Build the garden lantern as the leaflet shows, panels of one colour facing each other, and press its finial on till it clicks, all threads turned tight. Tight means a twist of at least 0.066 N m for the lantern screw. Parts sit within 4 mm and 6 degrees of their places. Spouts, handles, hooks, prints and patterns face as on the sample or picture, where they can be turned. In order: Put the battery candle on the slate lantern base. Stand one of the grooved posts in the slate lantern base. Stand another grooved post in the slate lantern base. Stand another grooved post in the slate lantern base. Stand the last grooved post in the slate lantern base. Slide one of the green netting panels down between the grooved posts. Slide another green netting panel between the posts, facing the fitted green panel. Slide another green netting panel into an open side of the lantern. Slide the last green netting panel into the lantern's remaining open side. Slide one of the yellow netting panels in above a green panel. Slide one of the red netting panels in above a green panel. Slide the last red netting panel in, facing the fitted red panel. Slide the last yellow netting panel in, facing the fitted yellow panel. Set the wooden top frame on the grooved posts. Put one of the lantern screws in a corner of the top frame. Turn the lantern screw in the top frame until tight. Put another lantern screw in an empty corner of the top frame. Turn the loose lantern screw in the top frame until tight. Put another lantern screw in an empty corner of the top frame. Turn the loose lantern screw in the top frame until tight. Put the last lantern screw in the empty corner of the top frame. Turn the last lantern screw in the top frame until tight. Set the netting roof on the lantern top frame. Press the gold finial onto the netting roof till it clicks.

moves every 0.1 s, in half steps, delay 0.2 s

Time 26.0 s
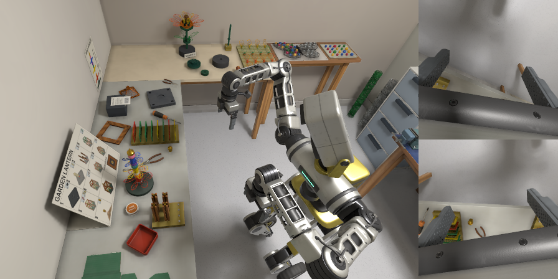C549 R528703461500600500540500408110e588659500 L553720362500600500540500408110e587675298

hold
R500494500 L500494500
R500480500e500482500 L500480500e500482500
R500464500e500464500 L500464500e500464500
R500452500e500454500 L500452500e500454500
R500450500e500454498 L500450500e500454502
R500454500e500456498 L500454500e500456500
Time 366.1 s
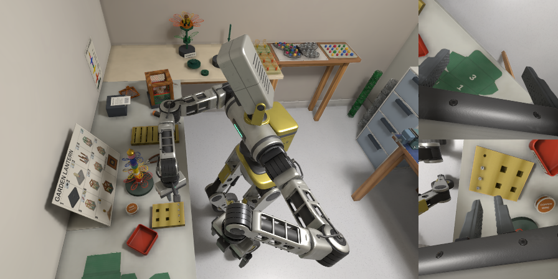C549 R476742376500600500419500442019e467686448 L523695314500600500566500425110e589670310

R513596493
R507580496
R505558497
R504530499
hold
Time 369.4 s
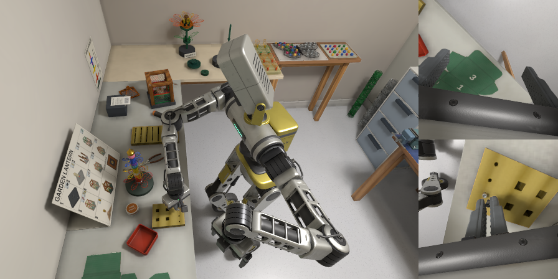C549 R476760383500600500429500430007e465695454 L523695314499600500566500425110e589670310

R466480602502464500500
R464484603502464500500
R464484603500464500500
R464486603500462498500
R464488603502462500500e504484600
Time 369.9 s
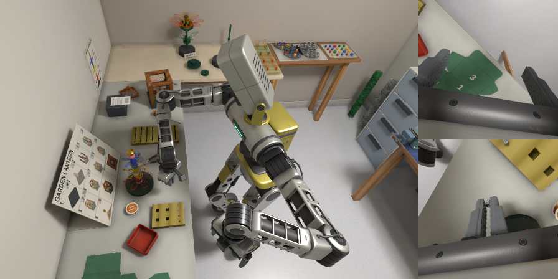C549 R466754410499600500456500410007e458690482 L523695314499600500566500425110e589670310

R464488601502464500500e512482596
R464488601502464500500e519482600
R464488603502464500500e527484599
R464486603500464500500e536490592
R466486600500464500500e539488588
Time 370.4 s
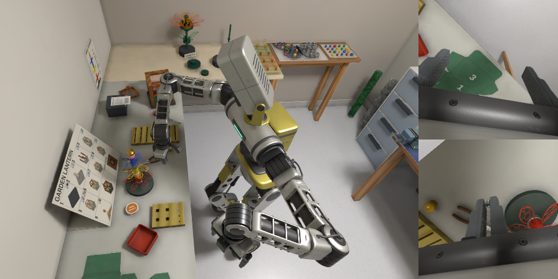C549 R456750438500600500489500401007e462686509 L523695314500600500566500425110e589671310

R466490594500464500500
R474492576502470500500
R480492556502480500500
R490498529502490500500
R496500509
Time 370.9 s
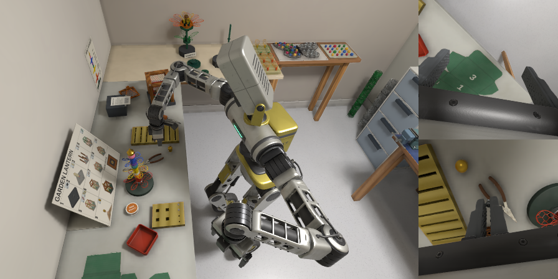C549 R448748460500600500518500402007e472684528 L523695314499600500566500425110e589670310

hold
hold
B500500499
B500500490
B500500477
B500500470
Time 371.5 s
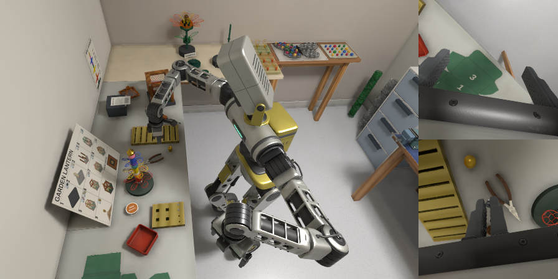C549 R448748463500600501518501402007e473684530 L522695315499600500565500424110e588670309

R500500502 B500500476
B502500487
R500498498 B510500486
B521499472
R496502501 B533499455
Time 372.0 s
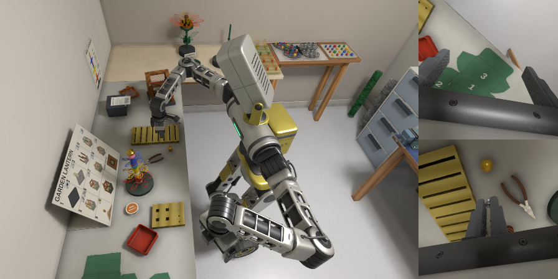C549 R448747472500600501509501400007e479684536 L509695318499600500558501419110e576670307

L492500502 B542498442
B547497435
B548497434
R500502502 B545498438
B537498447
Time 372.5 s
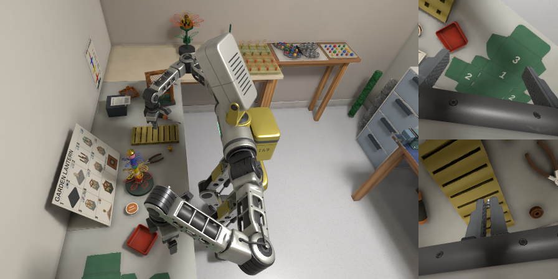C549 R437747491500600500489501401007e480684548 L465695328500600500541500409110e526670304

B527498461
R502498500 B515499478
hold
R501498496 L505500497
R502498498500500502500
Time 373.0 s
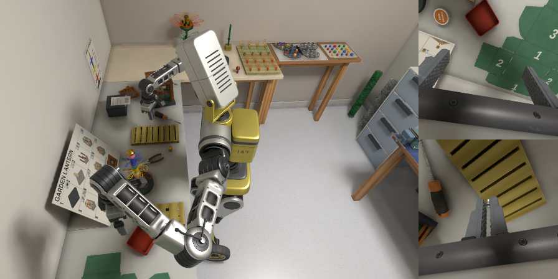C549 R432748504501600500476500403007e482684554 L439695338500600500529500404110e497670306

hold
hold
hold
hold
R500480510500496500500
R503462524500492500500
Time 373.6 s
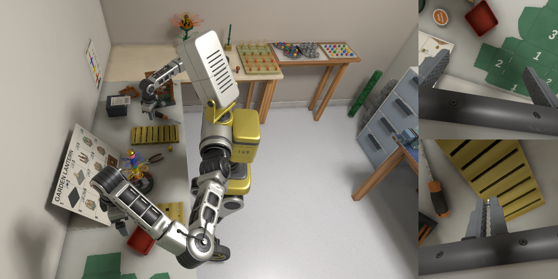C549 R432747503500600500477500403007e483684554 L441695338500600500529500404110e498670306

R507450550500484500500
R509450576500476500500
R509456592500470500500
R510462598500466500500
R511468602500466500500
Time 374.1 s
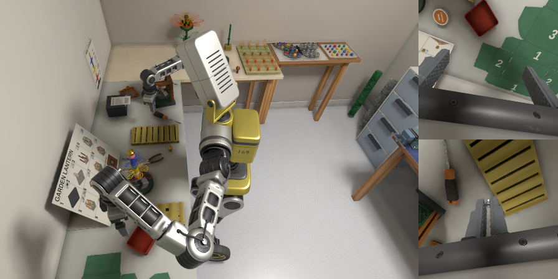C549 R434737516499600500491500400007e494682559 L440695338500600500529500404110e498670306

R512472604502466500500
R512474604502464500500
R510476604502464500500
R510478606500464500500
R512480606500464500500
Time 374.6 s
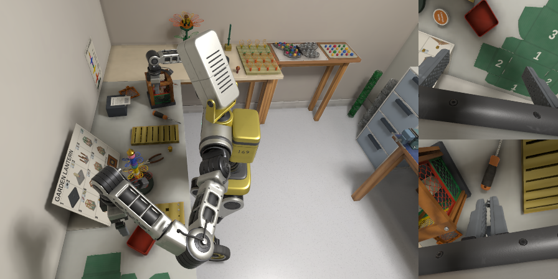C549 R437728547500600500526500403007e507682562 L441695338500600500529500404110e498670306

R512484604502464500500
R510486604502464500500
R510490606502464500500
R510492606502464500500
R512502604502464500500
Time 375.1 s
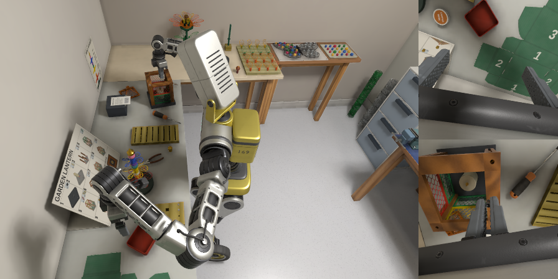C549 R439724573500600499553500415007e509682563 L440695338500600500529500404110e498670306

R510514596500466500500e479490497 Le500502500
R506526570502476502500
R502532543502486502500
R500524518
hold
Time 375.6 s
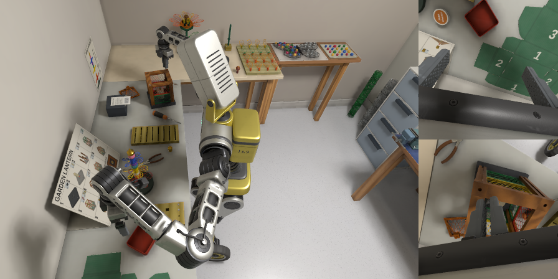C549 R442727596500600500574500433007e505681562 L440695338499600500529500404110e498671306

hold
hold
hold
R498504502
R498506502
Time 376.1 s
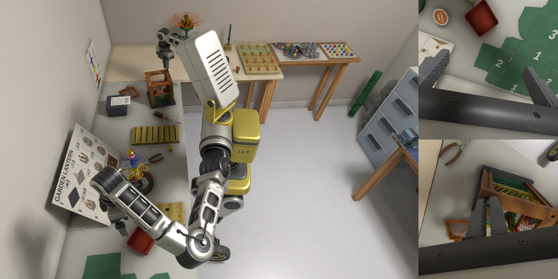C549 R442729598500600500575500434007e504682562 L440695338500600500529500404110e498671306

R498510502
R500510500
R500510500
R500510500
R500510500
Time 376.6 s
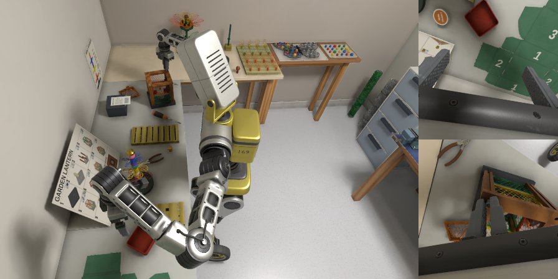C549 R442731598500600500575500434007e504682562 L441695338500600500529500404110e498671306

R500508500
R500506500
hold
hold
R500502500500544500500
R500502500500588500500
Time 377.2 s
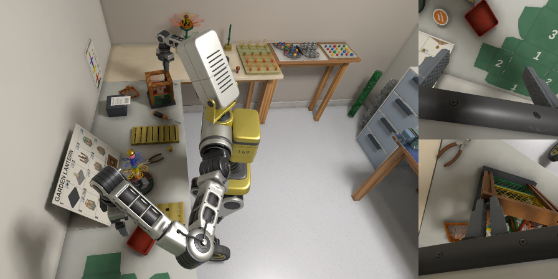C549 R442732598500600500575500434007e504682562 L441695338500600500529500404110e498670306

R500502500500606500500
R500502500500608500500
R500502500498610500500
R500502500498610500500
R500502500500608498500
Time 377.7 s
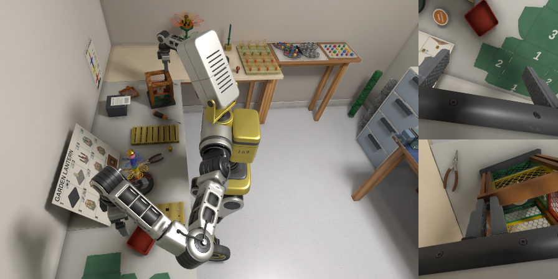C549 R442733598500600501503501400007e505683562 L441695338500600500529500404110e498671306

R500502500500608498500
R500502500500608500500e498496498
R500502502500608500500
R500502502500608500500
R500502500500608500500
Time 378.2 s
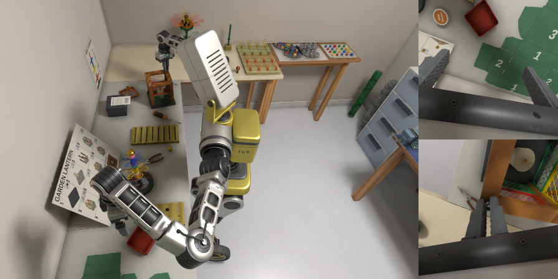C549 R442733598500600500412500453007e504683562 L440695338499600500529500404110e498670306

R500502500500608500500
R500502500500610500500
R500502500500610500500
R500502500500608500500e500494500 Le500500502
R500502500498608500500
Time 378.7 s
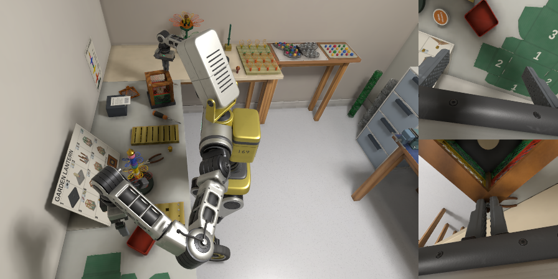C549 R442733598500600500409500542007e504683562 L441695338500600500529500404110e498670306

R500502500498608500500
R500502500500608500500
R500502500500602500500
R500502500500564500500
hold
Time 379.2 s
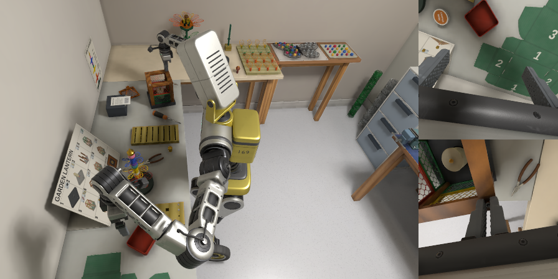C549 R442733598499600500486500599007e504683562 L441695338500600500529500404110e498670306

hold
hold
R500502500500454500510
R500502500500408500508
R500502500500390498500
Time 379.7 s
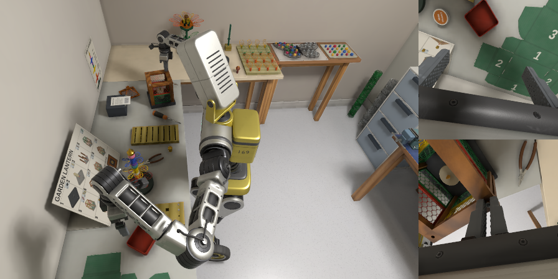C549 R442733598499600500501500600007e504683562 L441695338500600500529500404110e498670306

R500498500500388500500
R500498500500388500500e500496498
R502500500500388500500
R500500500500388500500
R500500500500388500500
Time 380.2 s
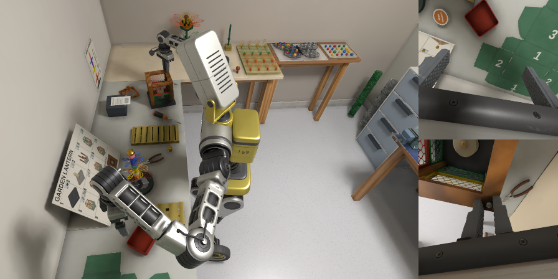C549 R442733598500600500415500553015e504683562 L441695338499600500529500404110e498670306

R500500500500388500500
R500500500500390500500
R500500500500390500500e498494500 Le500502500
R500500500500388500500
R498498500500388500500
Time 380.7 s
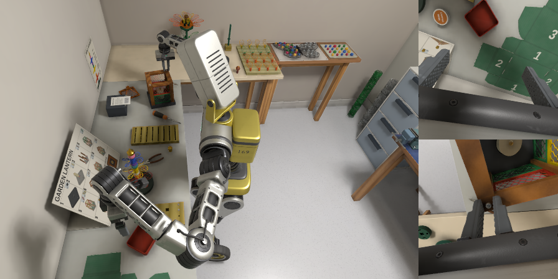C549 R442733598500600500411500454015e504683562 L440695338500600500529500404110e498670306

R500500500500388500500
R500502500500388500500
R500500500500388500500
R500500500500388500500
R500500500500390500500
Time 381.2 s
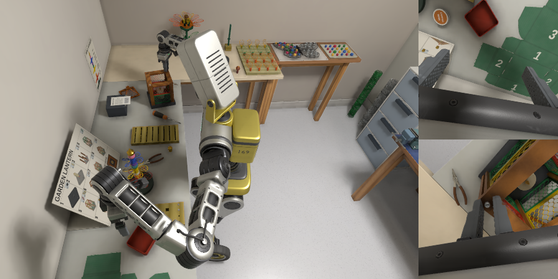C549 R442733598500600500495500400015e504683562 L441695338500600500529500404110e498670306

R500500500500390500500
R500500500500388500500e502494500 Le500502500
R500500500500388502500
R500498500500388502500
R500500502500388500500
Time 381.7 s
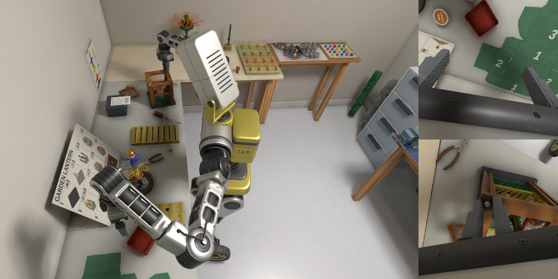C549 R442733598500600500584500445015e504682562 L440695338500600500529500404110e498670306

R500500500500388500500
R500500500500388500500
R500500500500396500500
R500500500500436500500
R500500500500476500500
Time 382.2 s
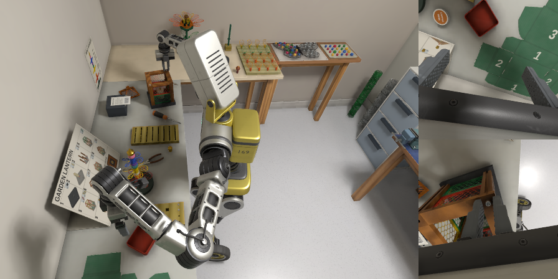C549 R442733598500600500590500544015e504683562 L441695338500600500529500404110e498670306

hold
hold
R500502500500548500492
R500502500500594500500e504496499
R500500500500610500500
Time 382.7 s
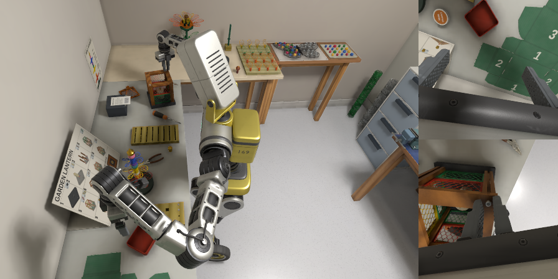C549 R442733598500600500587500550007e504683562 L440695338500600500529500404110e498670306

R500500500500612500500
R500500500500612500497
R500500500500612500506
R500500500500612498500
R500500500500612498500
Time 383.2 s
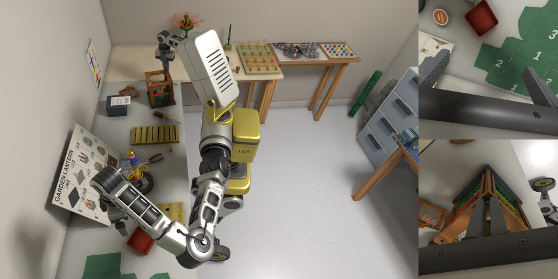C549 R442733598499600500592500460007e504683562 L440695338500600500529500404110e498670306

R500500500500610500500
R502500500500610500500e502494500 Le500500502
R500500500500612500500
R500500500500612500500
R500500500500612500500
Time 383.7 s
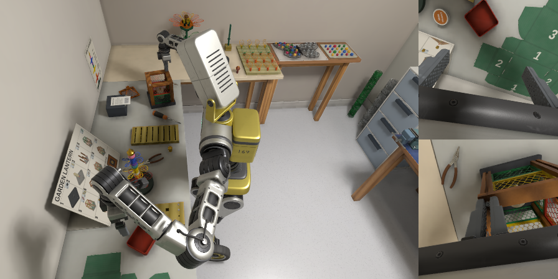C549 R442733598500600500512500401008e504683562 L441695338500600500529500404110e498670306

R500500500500612500500
R500500500498612500500
R500500500498612500500
R500500500500612500500
R500500500500610500500e500496498
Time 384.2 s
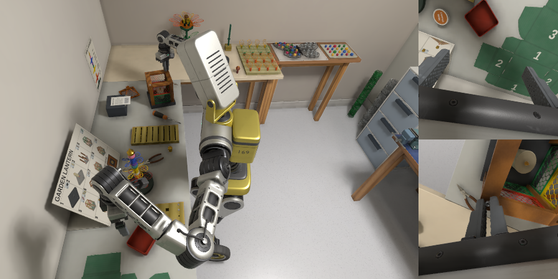C549 R442733598500600500420500440008e504683562 L440695338500600500529500404110e498670306

R500500498500610500500
R500500498500612500500
R500500498500612500500
R500500500498612500500
R500500500498612500500
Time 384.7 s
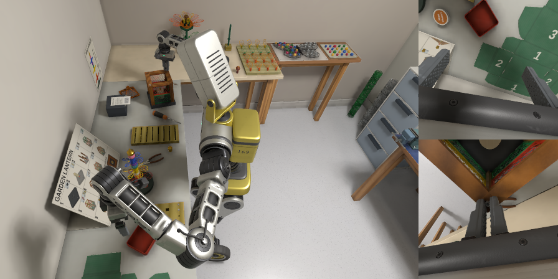C549 R442733598500600501408500538008e504683562 L441695338500600500529500404110e498670306

R500500500500612500500
R500500500500610500500e500494500
R500500500500604500500
R500500500500566500500
R500500500500524500500
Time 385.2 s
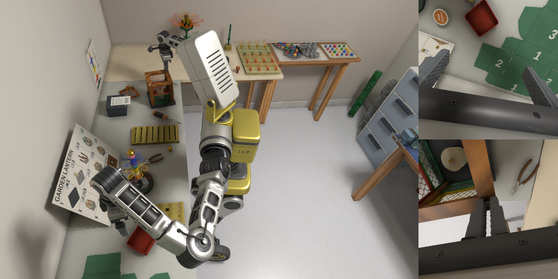C549 R442733598500600500485500599008e504682562 L440695338500600500529500404110e499669306

hold
hold
R500500500500454500510
R500500500500408500508
R500500500500390500500
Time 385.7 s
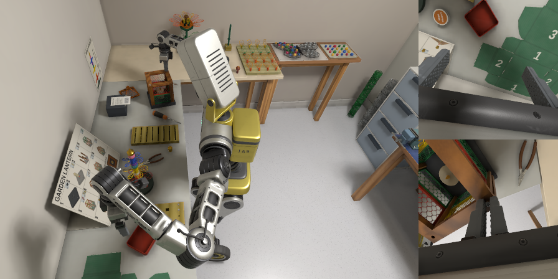C549 R442733598500600500501500600010e504683562 L441695338500600500529500404110e499669306

R500500500500388500500
R500500500500388500500
R500500500500388500500
R500500500500388500500
R500500500500388500500e500494500 Le500500502
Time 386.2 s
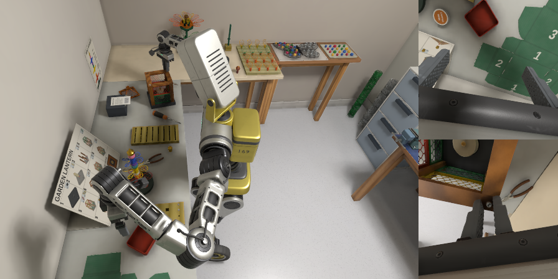C549 R442733598500600500415500553016e504683562 L440695338500600500529500404110e499669306

R500500498500388500500
R500498500500390500500
R500500500500390500500
R500500500500388500500
R500500500500388500500
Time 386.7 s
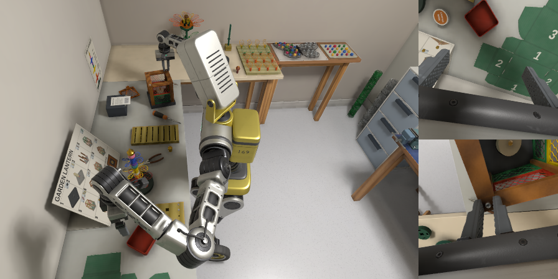C549 R442733598500600500411500454016e504683562 L441695338500600500529500404110e499669306

R500500500500388500500
R500500500500388500500
R500500500500388500500
R500500500500388502500e502494500
R500500500500388502500 Le498508498
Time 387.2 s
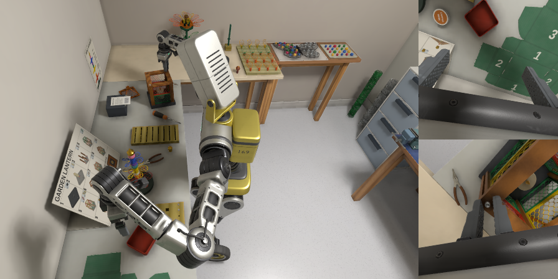C549 R442733598500600500495500400016e504683562 L440695338500600500529500404110e499669306

R500500500500390500500
R500500500500390500500
R500500500500388500500e500494500 Le500500500
R502500500502388500500
R498500500500388502500
